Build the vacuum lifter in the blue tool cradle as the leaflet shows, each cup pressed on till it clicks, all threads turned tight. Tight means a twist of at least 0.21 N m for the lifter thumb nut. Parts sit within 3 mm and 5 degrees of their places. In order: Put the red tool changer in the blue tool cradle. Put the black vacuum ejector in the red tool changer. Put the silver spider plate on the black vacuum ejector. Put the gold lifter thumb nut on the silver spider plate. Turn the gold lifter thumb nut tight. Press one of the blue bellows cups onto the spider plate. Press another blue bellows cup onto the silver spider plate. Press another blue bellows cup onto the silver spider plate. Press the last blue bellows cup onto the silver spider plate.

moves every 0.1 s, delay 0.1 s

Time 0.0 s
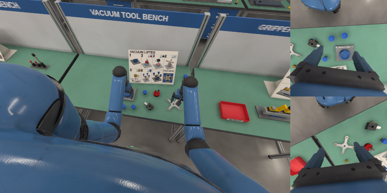C559 R560685345500600500408500540094e558641266 L467685364500600500408500540094e459650287

hold
B502500504
B506500514
B511500527
B516501540
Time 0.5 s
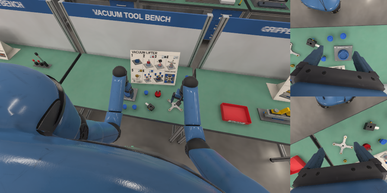C559 R560685345500600500408500540094e558641266 L467685364500600500408500540094e460650288

B521501552
B525501561
B528502567
B529502572
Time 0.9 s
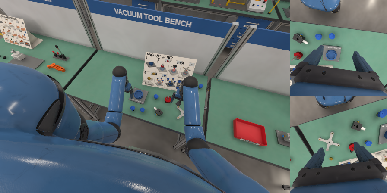C559 R560685345500600500408500540094e558641263 L467685364500600500408500540094e460650287

B529502573
B529502572
R499499499 B528502568
B524501562
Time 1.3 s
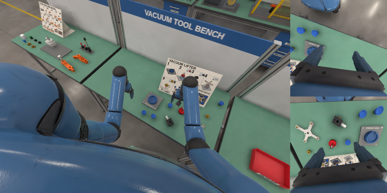C559 R560685345500600500408500540094e558641263 L467685364500600500408500540094e460650287

B521501553
B517501542
B512500529
B506500516
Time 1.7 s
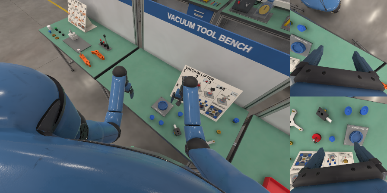C559 R560686345500600500408500540094e558641264 L467686363500600500408500540094e460650287

hold
hold
hold
hold
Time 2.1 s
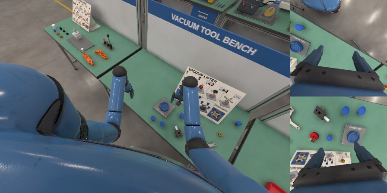C559 R560685345500600500408500540094e558641267 L467685364500600500408500540094e459650288

hold
hold
R500502500 L500502500
R500507499e500508500 L500507499e500508500
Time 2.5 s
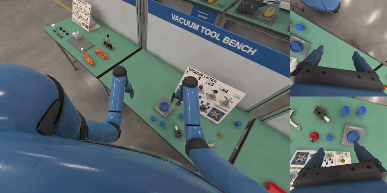C559 R560686345500600500408500540094e558641266 L467686363500600500408500540094e459650287

R500515499e500517500 L500515499e500517500
R500522500e500521500 L500522499e500521500
R500526501e500521499 L500526501e500521499
R500525500e500521499 L500525501e500521499
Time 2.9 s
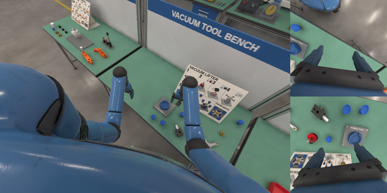C559 R560687345500600500408500540094e558640267 L467687364500600500408500540094e459649288

R500521500e500521500 L500521500e500521500
R500518500e500521500 L500518499e500521500
R500519499e500521500 L500519499e500521500
R500518499e500521500 L500518500e500520501
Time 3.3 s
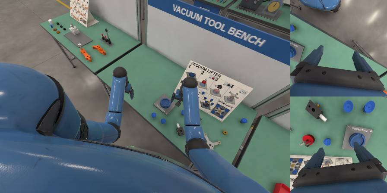C559 R560687345500600500408500540094e558640266 L467687363500600500408500540094e459649287

R500513500e500519501 L500513500e500519502
R500506500
L500501500
hold
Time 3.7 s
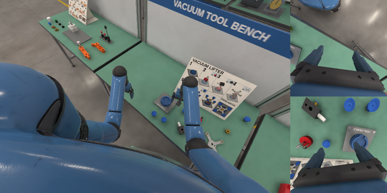C559 R560685345500600500408500540094e558641266 L467685363500600500408500540094e459650287

hold
hold
R506501497500502500484
R513501493500504500500
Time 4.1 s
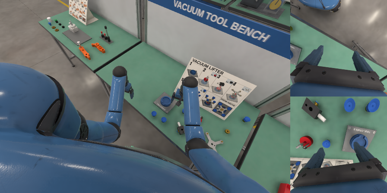C559 R561686345500600500408500540094e558641266 L467686364500600500408500540094e459650288

R525502486500508500500
R536503480500512500500
R541504477500514500500
R542504476500515500500
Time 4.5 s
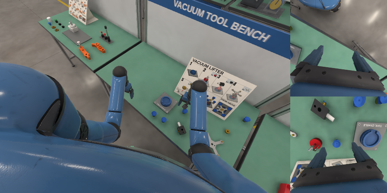C559 R573687338500600500415500553078e561643261 L467686364500600500408500540094e460650287

R541505477500514500500
R539506479500513499500
R532506483499511499500
R523504487499508500500
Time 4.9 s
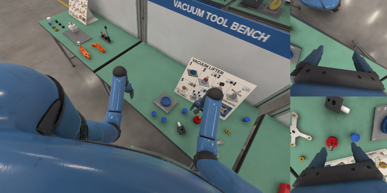C559 R591689328500600500428500569078e566646254 L467686364500600500408500540094e459650288

R514503492500505500500
R508502496500503499500
hold
hold
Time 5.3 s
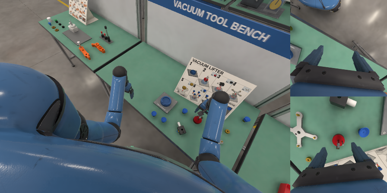C559 R596690325500600500433500574078e568647252 L467686364500600500408500540094e459650288

hold
hold
hold
R500503500
R500508500
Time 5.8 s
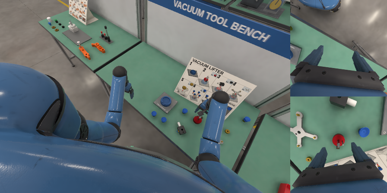C559 R596691325500600500433500574078e568647252 L467686364500600500408500540094e459650287

R500518500
R500526500
R500529499
R500528499
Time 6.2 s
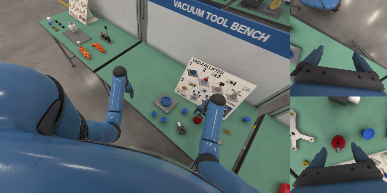C559 R596699325500600500433500574078e568647251 L467686364500600500408500540094e459650287

R500524500
R500517500
R499510500
R499505499500500500460
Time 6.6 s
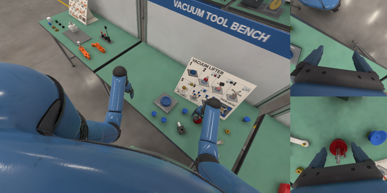C559 R596709325500600500433500574078e567647251 L467686364500600500408500540094e459650287

R500502499500500500460
R500501500501500500460
R500500500501500500460
R500500500500500500460
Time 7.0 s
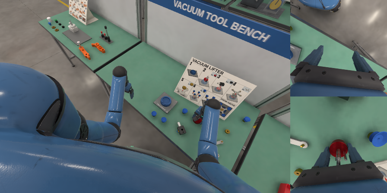C559 R596710325500600500433500574055e567647251 L467686364500600500408500540094e459650287

R500500500500500500490
R500500500500500500490
R500500500500500500490
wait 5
R500493500
R499486501500497500500
R493482504499484501500
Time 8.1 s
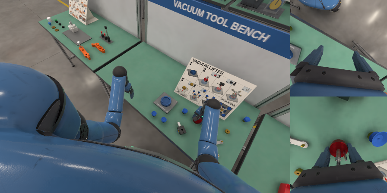C559 R596709325500600500433500574055e567647251 L467686364500600500408500540094e459650287

R487480508499472501500
R483482510499466501500
R482484511499464501500
R482486512499464500500
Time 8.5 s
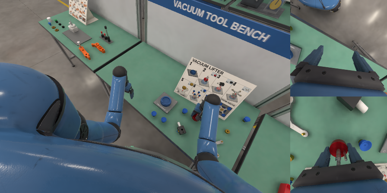C559 R591701328499600499411500545055e566646253 L467686364500600500408500540094e459650288

R482488512499465500500
R481489512499465500500
R481490513500464500500
R480491513500464500500
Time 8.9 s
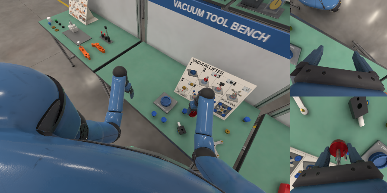C559 R583696334500600497400500492055e564645258 L467686364500600500408500540094e459650287

R480491514500464500500
R479492515501464500500
R479494515501464501500
R479495515501464501500
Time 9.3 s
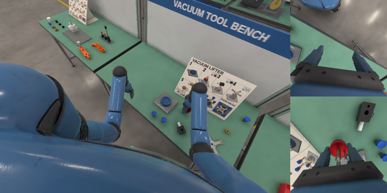C559 R574693340502600498420500440055e562643262 L467686364500600500408500540094e459650287

R479496515501465501500
R479497515501465501500
R478498515500464501500
R478499515500464501500
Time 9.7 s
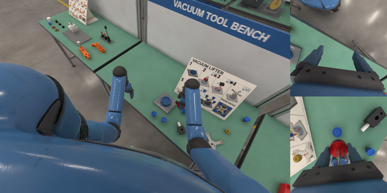C559 R565692347501600500463500407055e559640267 L467686364500600500408500540094e459650287

R479501514501464501500
R479502514501464501500
R479503514500464501500
R480503513500464501500
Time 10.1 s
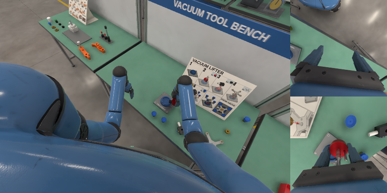C559 R555692353500600500517500402055e556637273 L467686364500600500408500540094e459650287

R481504512500464501500
R482505512500465500500
R484505511501467500500
R488504508501473500500
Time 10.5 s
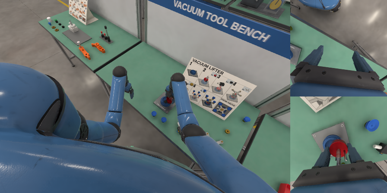C559 R547695359499600499566500425055e552631280 L467686364500600500408500540094e459650287

R492502505501480500500
R495501503501488500500
R497500501500494500500
hold
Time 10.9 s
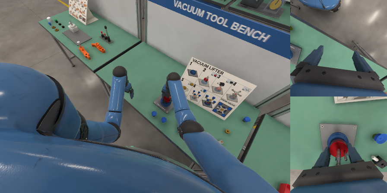C559 R543697362500600500587500450055e550629282 L467686364500600500408500540094e459650287

hold
hold
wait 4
R500502500500501500500
R500505500500502500500
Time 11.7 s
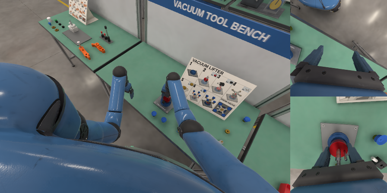C559 R543696362500600500588500452055e550629283 L467686364500600500408500540094e459650287

R499506500
R499505500
R500505500
R500504500
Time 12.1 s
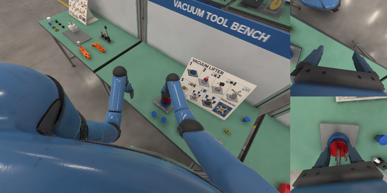C559 R542699362500600500587500450055e550628283 L467686364500600500408500540094e459650287

R500504500
R500504500
R500505500501501500500
R500505500
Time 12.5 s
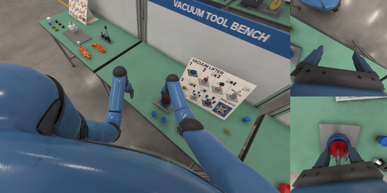C559 R542701362500600500587500450055e550627284 L467686364500600500408500540094e459650288

hold
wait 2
R499501500500500500517
R499500500
hold
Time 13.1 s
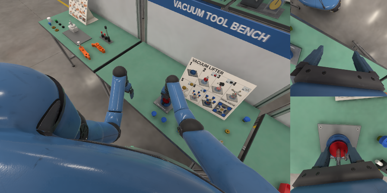C559 R542703362500600501586500450055e550628284 L467686364500600500408500540094e459650288

hold
hold
hold
hold
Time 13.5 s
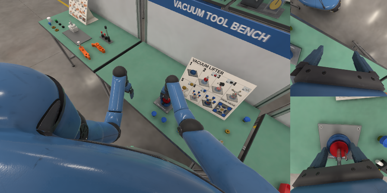C559 R542703362500600500586500450072e550628284 L467686364500600500408500540094e460650287

hold
R501493500
R500485497500502500500
R496480482499512500500
R493479467499522501488
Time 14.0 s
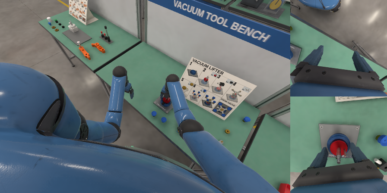C559 R542699362500600501586500449072e550629283 L467686364500600500408500540094e459650287

R495483460499530501500
R499487460499535500500
R504492464499537499500
R509497469500537499500
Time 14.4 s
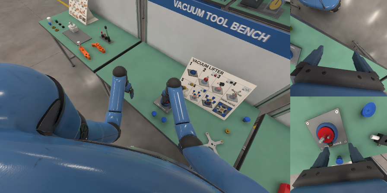C559 R541692347499600500557501418060e551640268 L467686364500600500408500540094e459650288

R512501473500537499500
R515504476499538499500
R518506477499537499500
R519508478500537499500
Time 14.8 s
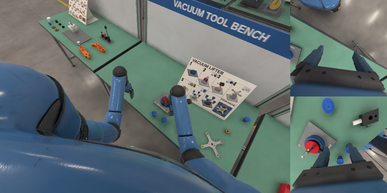C559 R545691334501600500503500400060e553646255 L467686364500600500408500540094e459650287

R519510479500537499500
R520511479499537500500
R520511477499537500500
R519511475500537500500
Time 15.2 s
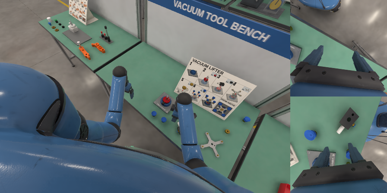C559 R554696325501600499449500414060e555649246 L467686364500600500408500540094e459650288

R517511472500536500500
R515510471501534500500
R512508475501528500500
R509505481501521501500
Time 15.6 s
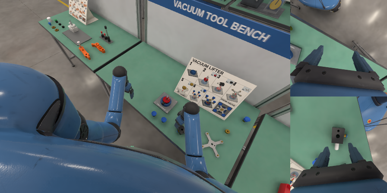C559 R562700313501600499411500454060e557652234 L467686364500600500408500540094e459650287

R505503488500513500500
R502502494500507500500
R500501498
hold
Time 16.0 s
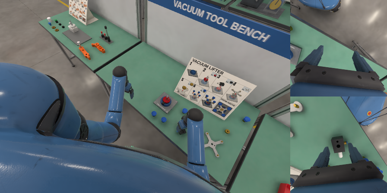C559 R564702307500600500403500475060e557653228 L467686364500600500408500540094e459650288

hold
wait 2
R500502500
R501505500
R501509500
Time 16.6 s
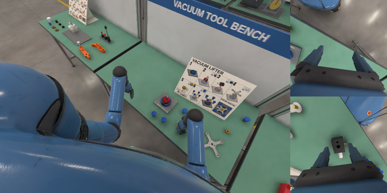C559 R564703307500600500403500475060e557653227 L467686364500600500408500540094e459650288

R500510499
R500508499
R500504500500500500460
R500502500500500500460
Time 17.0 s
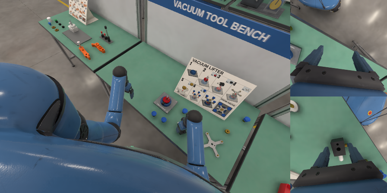C559 R565707306500600500403500475060e557653227 L467686364500600500408500540094e459650287

R500501500500500500460
hold
hold
hold
hold
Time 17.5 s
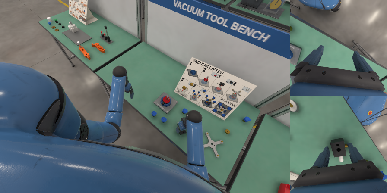C559 R565707306500600500403500475060e557653227 L467686364500600500408500540094e459650287

R499500500500500500460
R499500500500500500460
R500500500
hold
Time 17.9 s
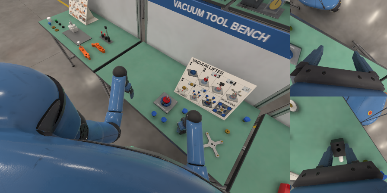C559 R564707306500600500403500475040e557653227 L467686364500600500408500540094e459650288

hold
R500493501
R498485504500498500500
R492478519500494500500
R486474534500490500500
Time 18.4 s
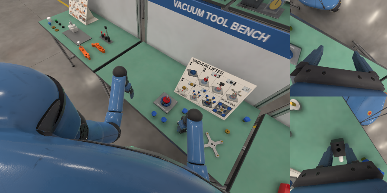C559 R564703308500600500404500473040e556653228 L467686364500600500408500540094e459650288

R483472542500487500500
R482472545500487500500
R482471545500487500500
R483470544501487500500
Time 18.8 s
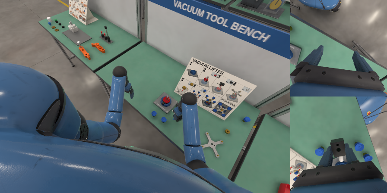C559 R556691327500600500411500455040e556649246 L467686363500600500408500540094e459650287

R483470543501487501500
R482471544501488501500
R482476545501488500500
R483483544500488500500
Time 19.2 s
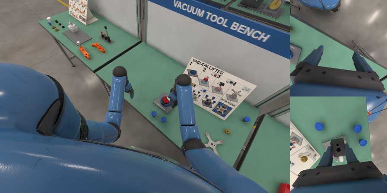C559 R549678347500600501421500439040e554641267 L467686364500600500408500540094e459650288

R485494536500491500500
R489503526500494500500
R494506515501496500500
R497503507501498500500
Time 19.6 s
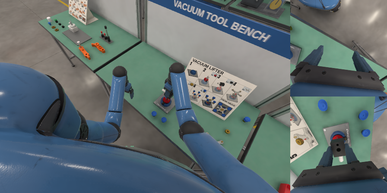C559 R543677361500600499429499429040e551630281 L467686363500600500408500540094e460650287

hold
R500500500
hold
hold
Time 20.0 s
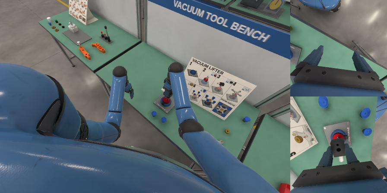C559 R542678362500600500430500428040e550629283 L467686364500600500408500540094e459650288

hold
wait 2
R500502500
R501504500
R501505500
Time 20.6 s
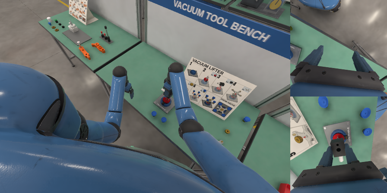C559 R542678362500600500430500428040e550629283 L467686364500600500408500540094e459650288

R500506500
R500506500
R500505499
R500507499
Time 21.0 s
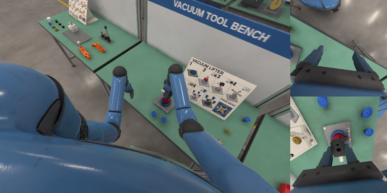C559 R543681362500600500430500428040e550629283 L467686364500600500408500540094e459650287

R500508500
R500507500
R500506500
R500509499
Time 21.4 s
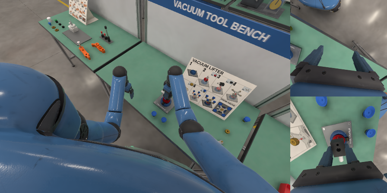C559 R543684362500600500430500428040e550629283 L467686364500600500408500540094e459650287

R500512500
R500513500
R500513500
R500512500
